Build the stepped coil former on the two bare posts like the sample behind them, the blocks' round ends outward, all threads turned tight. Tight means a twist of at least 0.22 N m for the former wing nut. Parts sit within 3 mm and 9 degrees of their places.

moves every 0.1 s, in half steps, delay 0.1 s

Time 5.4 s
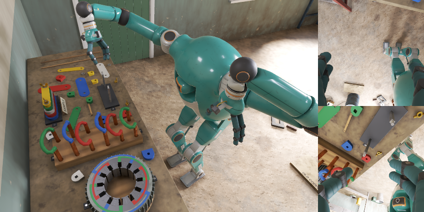C544 R433655487526591467534524591062t500460646i512539647m488539647e453630566 L564645379500600500447500585126t500575645i512426647m488426647e629620365

R502526421488424525500e469498429
R504520425491426526500e473494429 Le501498502
R507518428491428526500e478494433
R509516431491430523500e485488435
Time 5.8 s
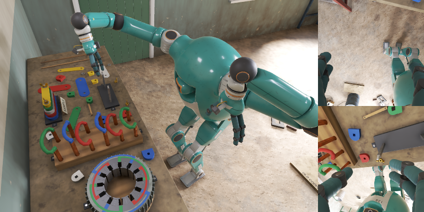C544 R434660470526593475476532592062t500460646i512539647m488539647e446629550 L564645379500600500447500585126t500575645i512426647m488426647e629620365

R509516436494430523500e488482433
R510512440496434522500e493478437
R511506444496438522500e498474443
R511508452499440520500e500480447
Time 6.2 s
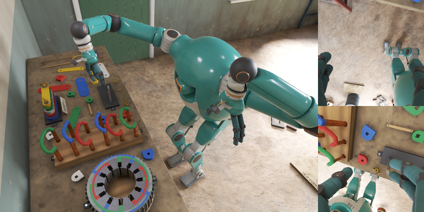C544 R436663457521596484430526566062t500460646i512539647m488539647e445625536 L564645379500600500447500585126t500575645i512426647m488426647e629620365

R507506457501442519500e503478447
R507504461501446519500e505478453
R505500465502452518500e508474458
R504498471503456515500e508476458
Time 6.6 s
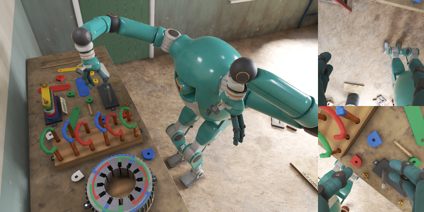C544 R437663449512599492407514533062t500460646i512539647m488539647e446620525 L564645379500600500447500585126t500575645i512426647m488426647e629620365

R502498474503460512500e508482466
R501498477503464512500e509482470
R502498482503470512500e509480474
R502498484504474509500e509484482
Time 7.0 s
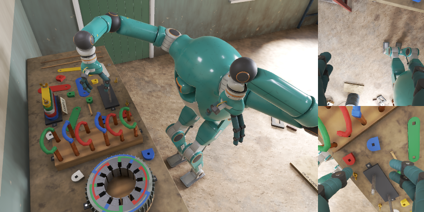C544 R437663444505600497400505506062t500460646i512539647m488539647e447616518 L564645379500600500447500585126t500575645i512426647m488426647e629620365

R499498488503480508500e506488481
R500498490502484506500e505490487
R500498493502488503500e505492489
R501498497501494502500
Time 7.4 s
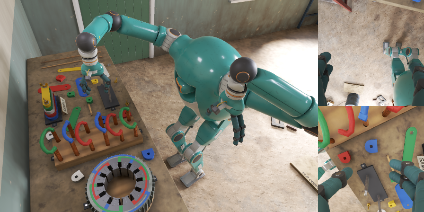C544 R437663442501600500400501493062t500460646i512539647m488539647e449613515 L564645379500600500447500585126t500575645i512426647m488426647e629620365

hold
R500500500
hold
hold
R500510500498500501500
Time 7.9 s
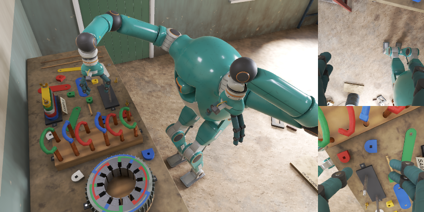C544 R437663441500600500400500493062t500460646i512539647m488539647e449613515 L564645379500600500447500585126t500575645i512426647m488426647e629620365

R500524500496498501500
R498548501490500500500
R498570501483500497500
R499590503474500498500
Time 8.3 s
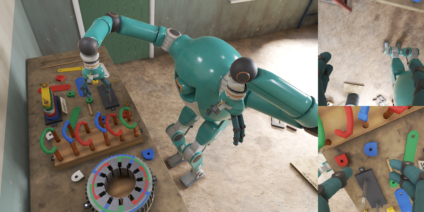C544 R437672441501600493400500492062t500460646i512539647m488539647e446618520 L564645379500600500447500585126t500575645i512426647m488426647e629620365

R498600504469500497500
R498594504472500497500
R499580503477500499500e492540544
R500554500486500500500e497520524
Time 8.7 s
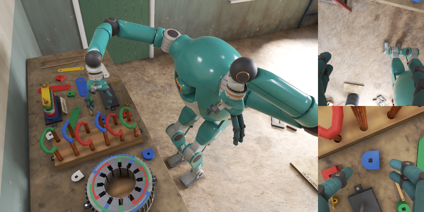C544 R437692442502596473400500492062t500460646i512539647m488539647e443629532 L564645379500600500447500585126t500575645i512426647m488426647e629620365

R500534500493500500500
R500516500
hold
hold
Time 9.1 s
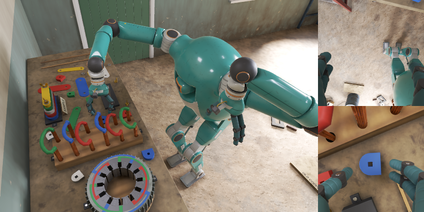C544 R437696442502595470400500492062t500460646i512539647m488539647e443631533 L564645379500600500447500585126t500575645i512426647m488426647e629620365

R501514502
R501528502
R501540502
R501544502
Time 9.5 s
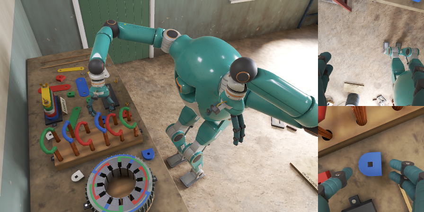C544 R437702442502595470400500492062t500460646i512539647m488539647e443633533 L564645379500600500447500585126t500575645i512426647m488426647e629620365

R501538502500498500500
R503530501
R502516499
R500506500
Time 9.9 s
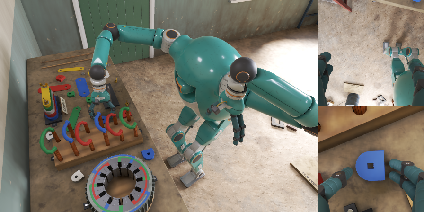C544 R438708442502595470400500491062t500460646i512539647m488539647e442636533 L564645379500600500447500585126t500575645i512426647m488426647e629620365

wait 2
R500502500t500505500i500495500m500495500
hold
R500502500t500505500i500495500m500495500
Rt500505500i500495500m500495500
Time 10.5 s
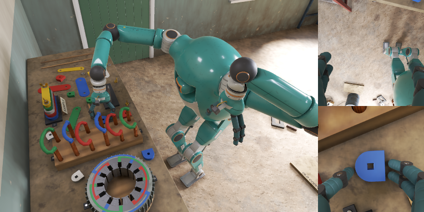C544 R438708442502595470400500491054t500464646i512535647m488535647e442636533 L564645379500600500447500585126t500575645i512426647m488426647e629620365

Rt500505500i500495500m500495500
Rt500505500i500495500m500495500
Rt500502500i500495500m500495500
Rt500504499i500498499m500498499
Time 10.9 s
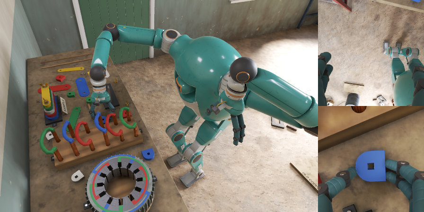C544 R438708442502595470400499491046t500467646i512531647m488531647e442636533 L564645379500600500447500585126t500575645i512426647m488426647e629620365

Rt500511497i500493498m500493498
R500498500t500517495i500489497m500489497
R500488500t500517495i500488497m500488497
R500474500500502500500t500517495i500487497m500487497
R500456507500506500500t500516496
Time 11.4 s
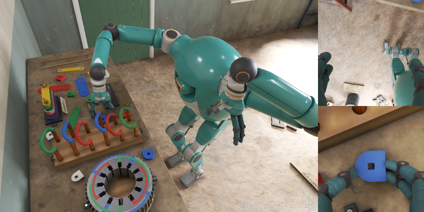C544 R437706442502595470400500492044t500470645i512530646m488530646e442635533 L564645379500600500447500585126t500575645i512426647m488426647e629620365

R500442517500514500500
R500438532500538500500
R499440542499562498500e514456541
R497444546500576500500e515454540
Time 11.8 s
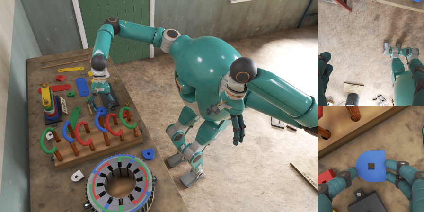C544 R437693448494595470402500518044t500470645i512530646m488530646e444628540 L564645379500600500447500585126t500575645i512426647m488426647e629620365

R498448543502578499500e514462527
R500452539502578499500e511468517
R500452539500578500500e511472512
R499450542500574500500e511474512
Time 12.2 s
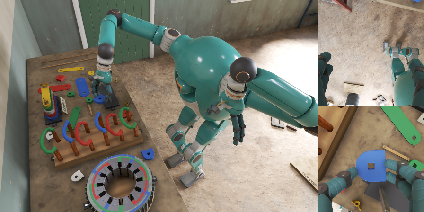C544 R436682457479595478428500569044t500470645i512530646m488530646e447621545 L564645379500600500447500585126t500575645i512426647m488426647e629620365

R498450543500568500500e511474509
R497460531500548500500e510476508
R499476520502526499500
R500488510502512499500
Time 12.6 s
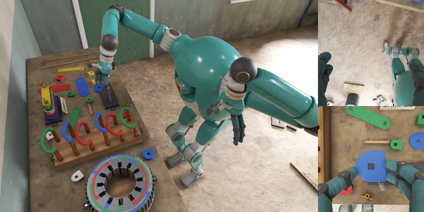C544 R436674464473595487457500590044t500470645i512530646m488530646e449616547 L564645379500600500447500585126t500575645i512426647m488426647e629620365

hold
hold
hold
R507500507
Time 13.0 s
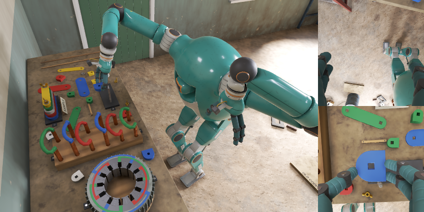C544 R436673465472595488459500591044t500470645i512530646m488530646e449616547 L564645379500600500447500585126t500575645i512426647m488426647e629620365

R517502518
R530502530498498501500
R536504538
R531504532
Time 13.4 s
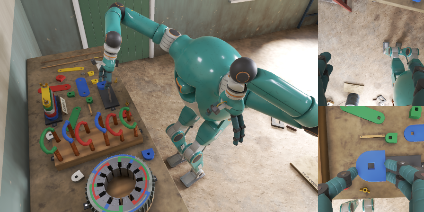C544 R441674471472595487458500591044t500470645i512530646m488530646e451616553 L564645379500600500447500585126t500575645i512426647m488426647e629620365

R522506521
R511514512
R502522503
R500528500
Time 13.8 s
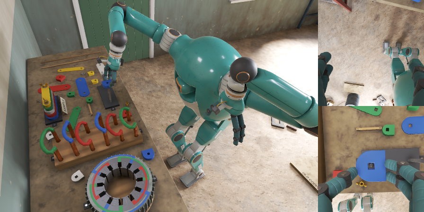C544 R444676474472595487458500591044t500470645i512530646m488530646e452617556 L564645379500600500447500585126t500575645i512426647m488426647e629620365

R500528500
R500522500
R500514500
R500508500
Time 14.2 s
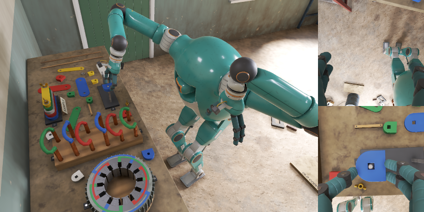C544 R444681473472595487458500591044t500470645i512530646m488530646e451619555 L564645379500600500447500585126t500575645i512426647m488426647e629620365

hold
hold
hold
R500510500
R502524499
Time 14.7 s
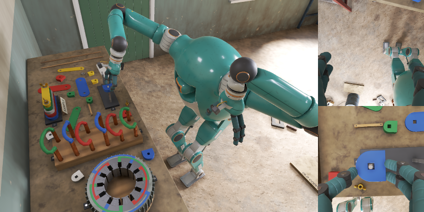C544 R444682473472595487458500591044t500470645i512530646m488530646e451619555 L564645379500600500447500585126t500575645i512426647m488426647e629620365

R502546499e494510495
R500562500e493514493
R499570498
R499570498
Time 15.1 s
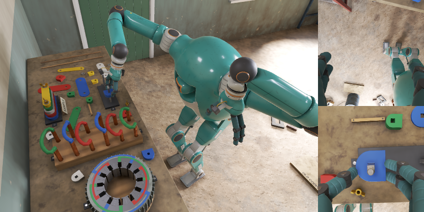C544 R445695473472595487458500591043t500470645i512530646m488530646e449623553 L564645379500600500447500585126t500575645i512426647m488426647e629620365

R500556500
R500540500
R500526500
R500518500
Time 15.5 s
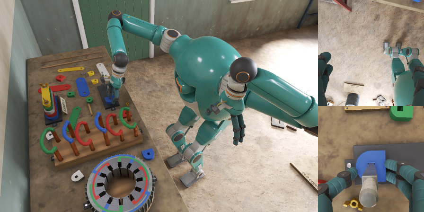C544 R445704473472595487458500591043t500470645i512530646m488530646e447627552 L564645379500600500447500585126t500575645i512426647m488426647e629620365

R500510500
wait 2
Rt500512497i500490498m500491499
R500504500t500504500i500497500m500497500
Rt500499500i500501500m500501500
Rt500498500i500502500m500502500
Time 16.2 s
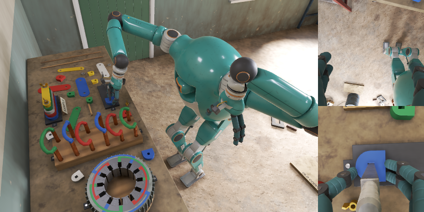C544 R445705473472595487458500591046t500468645i512532646m488531646e447627551 L564645379500600500447500585126t500575645i512426647m488426647e629620365

Rt500497500i500503500m500504500
R498502501t500496500i500504500m500505501
R498490501t500493500i500507500m500509501
R500474500i500505500m500510501
R500448500m500506500
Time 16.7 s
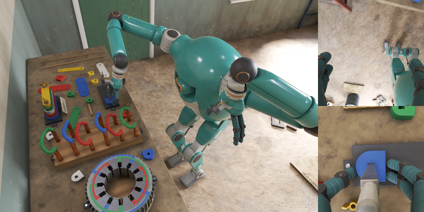C544 R444703473472595487458500591057t500463645i512537646m488537646e448627552 L564645379500600500447500585126t500575645i512426647m488426647e629620365

R501422502m500501500
R501402502500498500500e517458515
R502396499e517458510
R506410491e511466498
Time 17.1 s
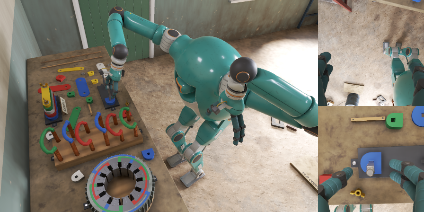C544 R445686473472595487457500590062t500460645i512538646m488540646e451619555 L564645379500600500447500585126t500575645i512426647m488426647e629620365

R515432480e503472479
R530452455e493474447
R545468431500502500500e487476417
R558476415e490474396
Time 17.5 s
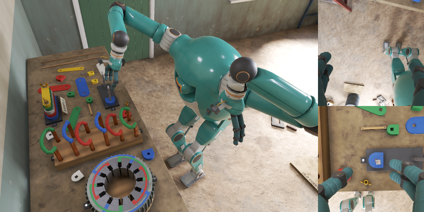C544 R449672466472595487457500590062t500460645i512538646m488540646e450613545 L564645379500600500447500585126t500575645i512426647m488426647e629620365

R563474408500502500500
R565478403500502500500
R565486403
R566492402500502500500e524480382
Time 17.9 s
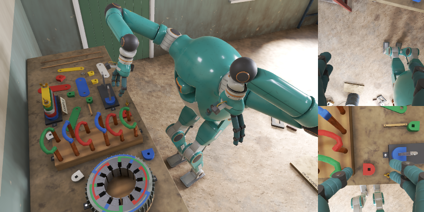C544 R463667446472595488459500591062t500460645i512538646m488540646e450608519 L564645379500600500447500585126t500575645i512426647m488426647e629620365

R566496402e533482385
R566500402500502500500e540492388
R567500403499502498500e546498394
R567500403499502498500e554500398
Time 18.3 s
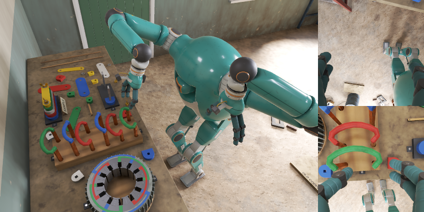C544 R477667425472595489460499592062t500460645i512538646m488540646e459606495 L564645379501600500447501585126t500575645i512426647m488426647e629620365

R566498402
R566502402498502501500
R566506405
R557524417
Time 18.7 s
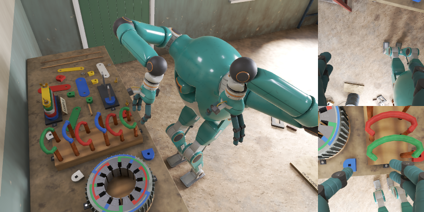C544 R491667404472595489462499593062t500460645i512538646m488540646e474608474 L564645379500600500447501585126t500575645i512426647m488426647e629620365

R544546434499502498500
R526578456
R513598477
R504602492
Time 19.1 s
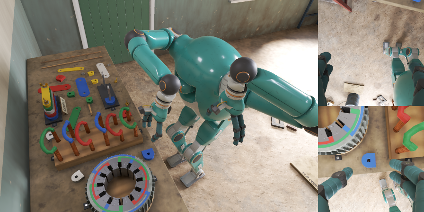C544 R500679391472595490463499593062t500460645i512538646m488539646e481617463 L564645379500600500447500585126t500575645i512426647m488426647e629620365

R502588499498502501500
R500562500
R500538500
R498518501
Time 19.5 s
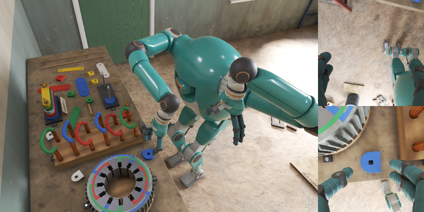C544 R500696391472595489464500593062t500460645i512538646m488539646e481625461 L564645379500600500447500585126t500575645i512426647m488426647e629620365

hold
hold
hold
R499512498
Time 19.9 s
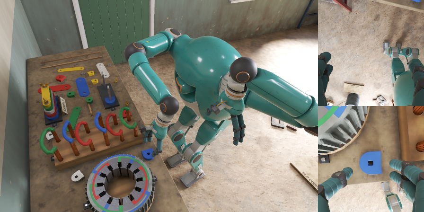C544 R500697391472595489464500593062t500460645i512538646m488539646e481625461 L564645379500600500447500585126t500575645i512426647m488426647e629620365

R499526498
R499536498
R501538497
R501534497
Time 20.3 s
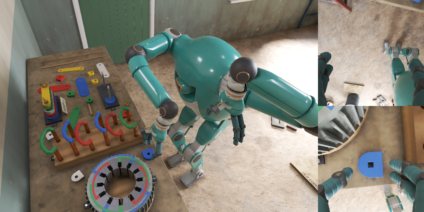C544 R500704391472595489464500593062t500460645i512538646m488539646e481629460 L564645379500600500447500585126t500575645i512426647m488426647e629620365

R500528500
R498516501
hold
hold
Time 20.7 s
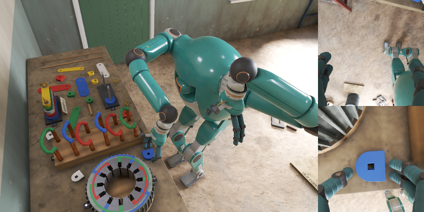C544 R500708391472595489464500593062t500460645i512538646m488539646e481631460 L564645379500600500447500585126t500575645i512426647m488426647e629620365

hold
Rt500505500i500495500m500495500
R500502500
Rt500505500i500495500m500495500
Rt500505500i500495500m500495500
Rt500505500i500495500m500495500
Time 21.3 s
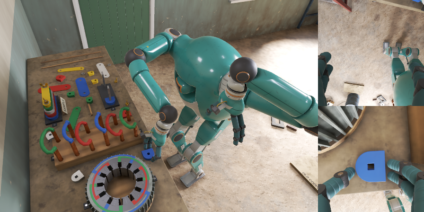C544 R500708391472595489464500593052t500465645i512534646m488535646e481631460 L564645379500600500447500585126t500575645i512426647m488426647e629620365

Rt500505500i500495500m500495500
Rt500500501i500500501m500495500
Rt500501500m500499500
Rt500507498i500495499m500496499
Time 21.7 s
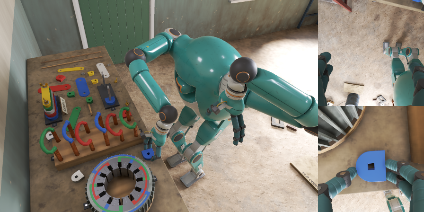C544 R500708391472595489464500593047t500467646i512532647m488531647e481631460 L564645379500600500447500585126t500575645i512426647m488426647e629620365

R500498500t500515496i500490497m500492498
R500486500t500518495i500486497m500488498
R500470500i500487497m500488497
R500442500500506500500t500517495i500486497m500487497
